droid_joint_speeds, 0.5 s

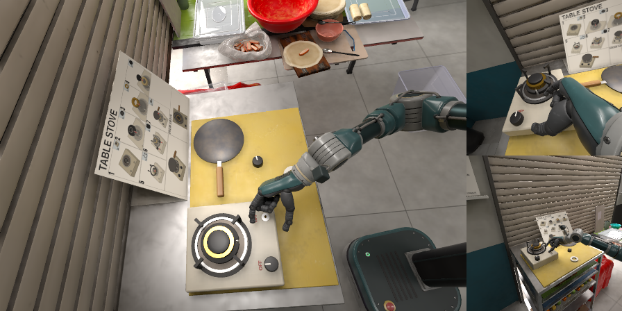R joints 16 47 -13 109 48 -49 69, 597 -210 982, 34 69 -64, 90 -44 -1, 45, tips 15 6 124, 15 87 125, 7 44 74, -10 40 65, -21 39 60. Torso joints 727. Base. Camera 638 -76 1622, 1 -47 -88, -97 19 -12

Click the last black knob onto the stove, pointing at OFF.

[-0.56, -0.26, 0.57, 0.08, -1.00, -0.15, 0.73, 0.53, 0.000, 0.000, 0.000, 0.000, 0.000, 0.000, 0.000, 0.000, 0.000, 0.000, 0.000, 0.002, 0.000, 0.000, 0.000, 0.000, 0.000, 0.000, 0.000]
